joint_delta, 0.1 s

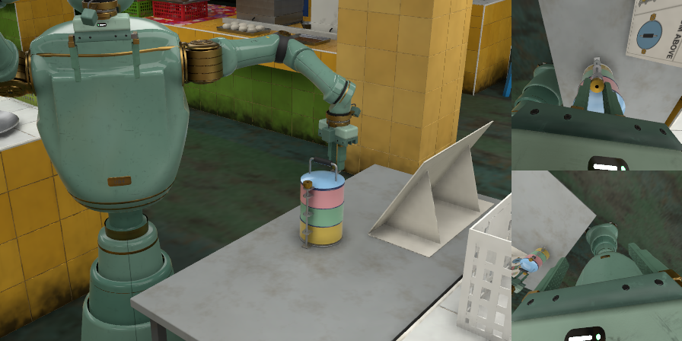R joints 137 10 -90 88 -90 121 -141, 348 9 1328, 0 0 -100, 0 -100 0, 110. L joints 96 131 -107 115 110 -91 -53, 130 594 978, 0 0 -100, 91 42 0, 23. Torso joints 390. Base. Camera 1684 70 1661, -90 17 -40, 19 98 -1

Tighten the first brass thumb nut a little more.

R500499500499500500500500 L511501496498499491432492 B500500500
